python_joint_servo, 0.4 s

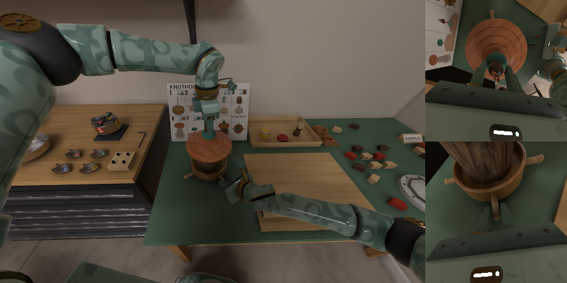R joints 57 30 -89 110 28 -55 -114, 458 23 31, 53 55 -64, 73 -69 1, 20. L joints 120 20 -114 83 -94 92 -37, 533 103 240, 1 0 -100, -91 -41 -1, 40. Torso joints 334. Base. Camera 149 15 554, 71 13 -70, 18 -98 0
right.servo_j([0.994, 0.517, -1.547, 1.916, 0.486, -0.957, -1.986])
right.gripper.move(0.020)
left.servo_j([2.086, 0.348, -1.990, 1.442, -1.647, 1.613, -0.651])
left.gripper.move(0.040)
torso.move(0.334)
base.move(0.000, 0.000, 0.000)

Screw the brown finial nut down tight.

left.servo_j([2.071, 0.354, -1.965, 1.442, -1.675, 1.631, 0.282])
